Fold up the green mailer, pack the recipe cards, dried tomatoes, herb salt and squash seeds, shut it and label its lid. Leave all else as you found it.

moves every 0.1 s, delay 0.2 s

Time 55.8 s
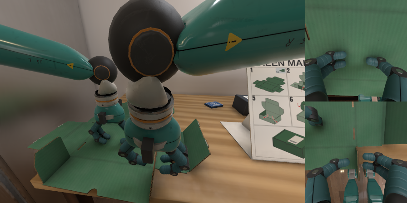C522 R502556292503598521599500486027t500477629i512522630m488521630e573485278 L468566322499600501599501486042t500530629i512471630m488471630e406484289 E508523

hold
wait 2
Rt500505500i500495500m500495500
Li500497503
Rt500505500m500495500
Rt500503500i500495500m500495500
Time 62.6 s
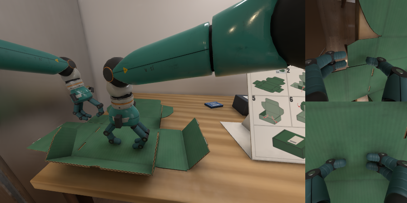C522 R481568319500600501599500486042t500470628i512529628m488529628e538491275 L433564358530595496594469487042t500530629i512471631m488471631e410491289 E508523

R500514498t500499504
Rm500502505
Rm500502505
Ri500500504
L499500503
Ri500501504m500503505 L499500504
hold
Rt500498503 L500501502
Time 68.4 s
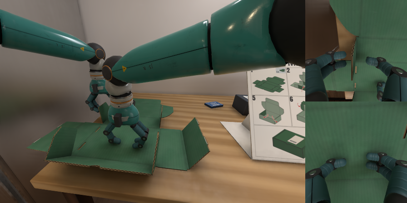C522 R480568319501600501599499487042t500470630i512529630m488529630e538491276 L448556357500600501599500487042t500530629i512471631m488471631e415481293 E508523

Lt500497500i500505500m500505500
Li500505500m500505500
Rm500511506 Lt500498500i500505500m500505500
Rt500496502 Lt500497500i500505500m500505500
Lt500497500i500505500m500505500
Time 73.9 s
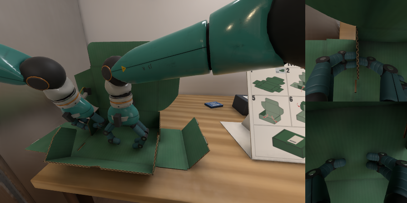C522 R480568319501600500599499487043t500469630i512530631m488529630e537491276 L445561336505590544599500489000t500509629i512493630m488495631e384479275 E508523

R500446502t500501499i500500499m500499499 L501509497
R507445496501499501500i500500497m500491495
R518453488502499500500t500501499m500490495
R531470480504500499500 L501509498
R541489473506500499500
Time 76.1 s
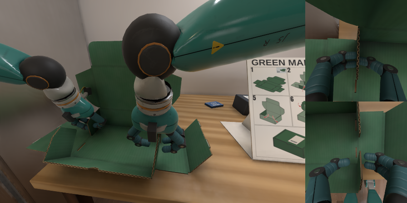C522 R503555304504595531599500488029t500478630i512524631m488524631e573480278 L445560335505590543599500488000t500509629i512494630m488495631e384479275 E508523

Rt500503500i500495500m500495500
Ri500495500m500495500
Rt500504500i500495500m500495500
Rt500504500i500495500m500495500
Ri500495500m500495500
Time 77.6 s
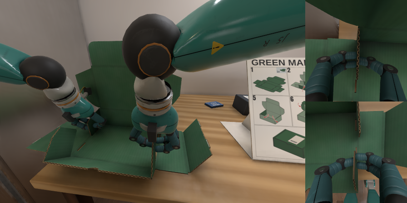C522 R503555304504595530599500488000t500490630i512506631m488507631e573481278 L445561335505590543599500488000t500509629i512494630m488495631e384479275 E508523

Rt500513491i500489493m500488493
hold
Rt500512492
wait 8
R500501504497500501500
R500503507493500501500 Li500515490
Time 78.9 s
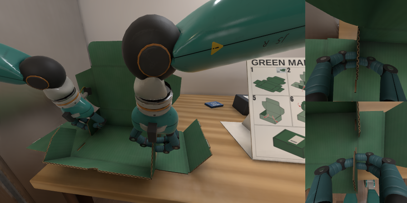C522 R503555304504595530599500488000t500491629i512505630m488506630e572481278 L445560335505590543599500488000t500509629i512494630m488495631e384479275 E508523

R501505510489501501500
R501506513486500502500
R501508514484500503500
R500510513484501503500
R500512512487501502500
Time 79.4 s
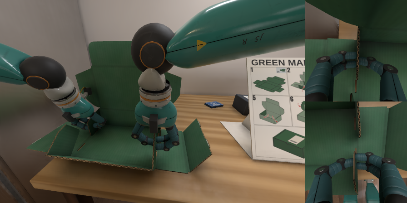C522 R504557307503599515599499488000t500491629i512505630m488506630e572482278 L445561335505590543599500488000t500509629i512494630m488495631e384479275 E508523

R500513512491500502500
R500511509495500502500
R499510507497501501500
R499511506498501500500
R500512505
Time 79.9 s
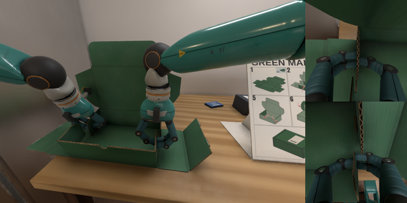C522 R504562312499600493599500489000t500490629i512505631m488506630e567486278 L445561336505590543599500488000t500509629i512494630m488495631e384479275 E508523

R500510504
hold
hold
hold
R499502502 L500507498
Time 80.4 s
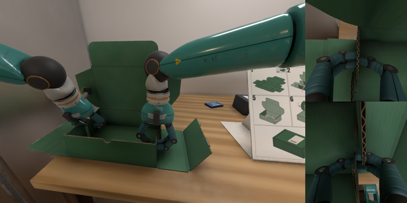C522 R504565313499600491599500489000t500490629i512505631m488506630e564489278 L445561336505590543599500488000t500509629i512494630m488495631e384479275 E508523

R499501502e503503503 L500506498499501500500e499503502
R499500502i500489492m500488495e507506507 L500505498e496505503
Re510508511 Le495507505
Re511510513 Le494509505
Re511512514 Le494511505
Re511514514 Le494512505
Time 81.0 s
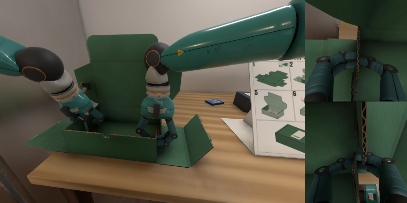C522 R504560314499600491599500489000t500491629i512505631m488507630e567485281 L445555336505590543599500488000t500509629i512494630m488495631e383475276 E508523

Re509514513 Le494513504
R500501502e508514511 L500506499e495513503
Re506514509 Le496512503
Re505513508 L500507498e497512502
R500502501e504510506 Le498511501
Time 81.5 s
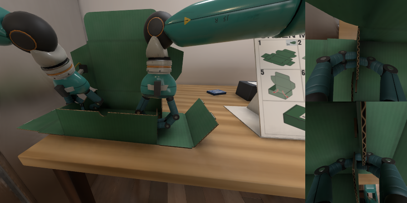C522 R504546315499600491599500489000t500491629i512505631m488507630e572479289 L445541337505590543599500488000t500509629i512494630m488495631e379466280 E508523

R499503501500501500500e502508504 L500508498e499509501
Re501506502 Le500507502
R500503501
hold
hold
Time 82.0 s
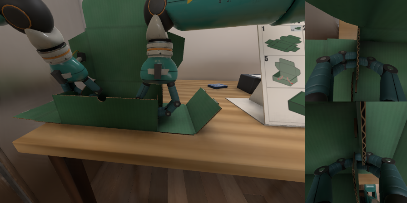C522 R505538316499600491599500488000t500491629i512505631m488507630e574476293 L445533338505590544599500488000t500509629i512494630m488495631e378462281 E508523

Ri500488491m500488494
hold
L500508498499501500500t500486490i500514491m500513491
L500508498506501499500t500488492i500513492m500512492
L500508498513500497500t500489493i500512493m500511493
L500508498515500497500t500490494i500511493m500510494
L500508498514501498500m500510495
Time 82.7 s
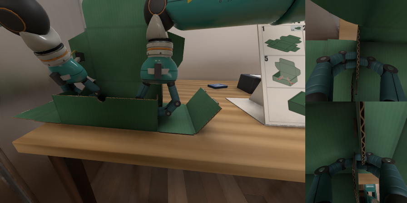C522 R505538316499600491599500488000t500491629i512505631m488506630e574476293 L445534338507586550599500488000t500509628i512494631m488495630e377463280 E508523

L500509498512501498500t500491495i500510493m500509495
L500511498509501498500m500509496
L500512497505500499500
L500513497501500500500t500492496
Lt500491495i500509495
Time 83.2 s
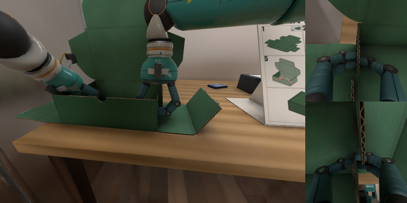C522 R505538316499600491599500488000t500491629i512505631m488506630e574476293 L445534338510572569599499487000t500509628i512494631m488494630e374466275 E508523

hold
Lm500508496
hold
hold
L499513498
L498513498
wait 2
L498513498
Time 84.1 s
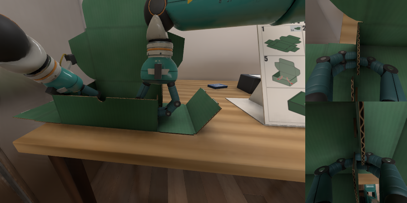C522 R505538316499600491599500488000t500491629i512505631m488506630e574476293 L445534339510571569599499487000t500509628i512494631m488494630e374467275 E508523

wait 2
L498515497501500500500t500493497i500508496m500508497
L498516497502500500500t500494497m500507497
L498516497501500500500i500507497
Lm500506498
Lt500495498
Rt500512493i500487490 Li500506497
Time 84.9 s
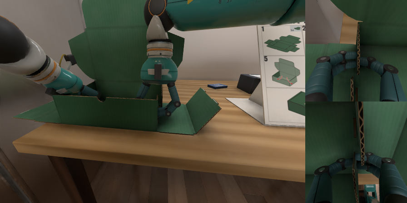C522 R505538316499600491599500488000t500491629i512505631m488506630e574476293 L445534338510571570599499487000t500510628i512494631m488494630e373467275 E508523

hold
L498514498
L497513498
Lm500505498
L498512499
hold
L498512499
hold
hold
R499501501500500500500
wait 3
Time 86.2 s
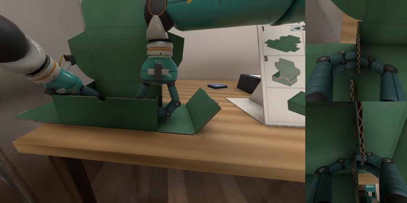C522 R505538316499600491599500489000t500490629i512505631m488506630e574476293 L445535338510572569599499487000t500510628i512494631m488495630e373467275 E508523

R500501501500500500500
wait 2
R499501501
Rt500508495i500490493m500492496
Rt500502499i500497498m500497499
Rt500499500i500501500m500501500
Rt500498500i500503500m500502500
Rt500497500i500504500m500504500
Rt500496500i500505500m500505500
Rt500487501i500514500m500515500
Rt500481501i500519500m500520500
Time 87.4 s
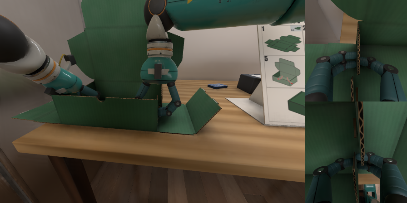C522 R505538316499600491599500489004t500488630i512508631m488509631e574476293 L445535338510572569599499487000t500510628i512494631m488495630e373467275 E508523

Rt500479506i500527508m500526508
Rt500477514i500524515m500523515
Rt500475513i500525513m500523513
Rt500476509i500528508m500526508
Rt500480503i500531504m500521503
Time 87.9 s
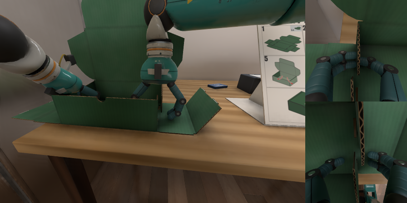C522 R504538316499600491599500489059t500461640i512534640m488539641e574476293 L445535338510572569599499487000t500510628i512494631m488495630e373467275 E508523

Rt500484501i500532502m500513501
Rt500493500i500531499 L498513499
Rt500499500i500529497
Ri500522495
hold
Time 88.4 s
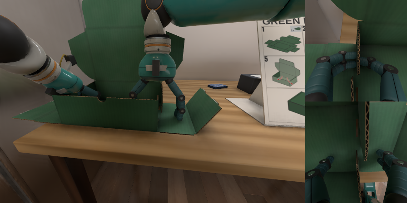C522 R504536316500600492599499489108t500436645i512561647m488561647e573475294 L445535338510572569599499487000t500510628i512494631m488495630e374467275 E508523

Ri500493501 L498512499
Rt500503501i500486503
R502504501t500507501i500491504m500497501
R502499500500501502500t500513502i500491504m500492502
R502491499501501504500t500521502i500486505m500486502
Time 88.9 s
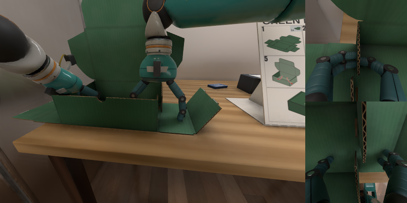C522 R504537316500600491599500489113t500435645i512569645m488561646e574476294 L445535338510572569599499487000t500510628i512494631m488495630e373467275 E508523

R501482497502500505500t500527500i500479504m500480501
R501475497502500505500t500522500i500482503m500483501
R502472497502500506500t500483499i500504497m500512499
R504472498502500507500t500475499
R508472498503500507500m500518498
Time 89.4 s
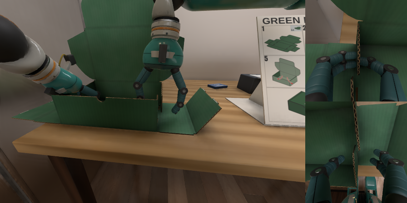C522 R505528315492600494599507488063t500465647i512549651m488541648e579473293 L445535338510572569599499487000t500510628i512494631m488495630e373467275 E508523

R512474498505500508500
R517477499506500508500m500503499
R521479500506500508500
R522481500506500508500
R523482500506500509500
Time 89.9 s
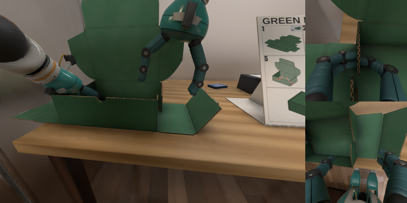C522 R511513313478597504597523490105t500439646i512561647m488560647e592468288 L445535338510572569599499487000t500510628i512494631m488495630e373467275 E508523

R524483500506500509500
R525484500507500509500
R527488500507499510500
R529494500506499512500
R528503500505499514500
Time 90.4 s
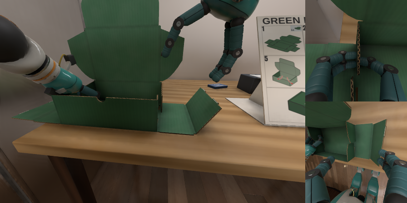C522 R524503313461591516591540494106t500438646i512561647m488561647e611467276 L445535338510572569599499487000t500510628i512494631m488495630e373467275 E508523

R527512500504498515500
R525519500503497515500
R519523501502497515500e519513464
R510526502502497515500
R501527503502498515500
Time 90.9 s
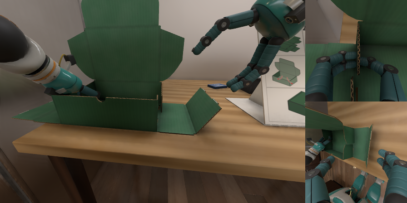C522 R538508313438575521577563502106t500438646i512561647m488561647e629472253 L445535338510572569599499487000t500510628i512494631m488495630e373467275 E508523

R492523504501498514500
R487519505501498512500
R486515505501498509500
R488512504501499507500
R493507503
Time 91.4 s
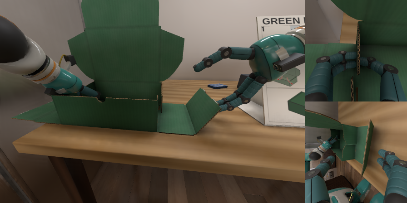C522 R536519314420556520558581507106t500438646i512561647m488561647e631485245 L445535338510572569599499487000t500510628i512494631m488495630e373467275 E508523

R498503501500500501500
hold
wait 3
R499500500
hold
hold
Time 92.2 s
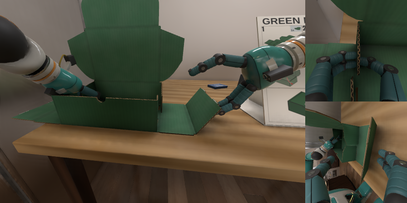C522 R534522315417552520554584508106t500438646i512561647m488561647e629491245 L445535338510572569599499487000t500510628i512494631m488495630e373467275 E508523

R498501502
R492506503500499502500
R486512504500499503500
R483511504500499502500
R483507503
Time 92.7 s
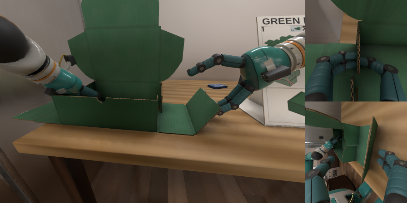C522 R532522315416551520553584508106t500438646i512561647m488561647e629492246 L445535338510572569599499487000t500510628i512494631m488495630e373467275 E508523

R484503503
R485500502
R488495502m500502500
R491490502500500501500
R491485502i500496501
